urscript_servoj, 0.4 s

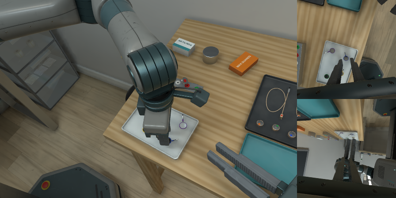R joints 89 34 -112 58 -1 89 70, 648 -135 150, -41 89 -21, -91 -42 0, 14. L joints 81 15 -83 98 -98 96 59, 569 -12 46, 0 0 -100, -39 -92 0, 28. Torso joints 623. Camera 538 -269 572, 3 59 -81, 96 -25 -15
servoj([1.5451, 0.5903, -1.9579, 1.0055, -0.0110, 1.5466, 1.2137]) # right
rq_move(228) # right
servoj([1.4132, 0.2547, -1.4438, 1.7090, -1.7118, 1.6782, 1.0322]) # left
rq_move(198) # left
set_torso([0.623])

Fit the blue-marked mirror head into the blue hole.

servoj([1.3824, 0.2538, -1.4666, 1.6922, -1.7458, 1.6501, 1.0085]) # left
